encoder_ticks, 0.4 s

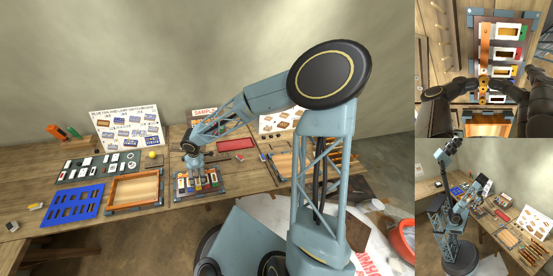R joints -30 41 48 121 -48 41 -115, 254 511 103, -2 -2 -100, -71 -71 3, 17, tips 0 -21 158, 30 95 176, 0 19 160, -30 95 176. Torso joints 539. Base. Head 35 52. Camera 1 253 863, 50 35 -79, 58 -82 0
1706,2518,2596,3424,1505,2512,745,17,0,-21,158,30,95,176,0,19,160,-30,95,176,539,0,0,2048,2449,2640

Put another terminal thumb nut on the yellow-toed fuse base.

1688,2539,2571,3425,1479,2492,762,2,0,-15,155,30,94,177,0,9,155,-30,94,177,539,0,0,2048,2448,2640
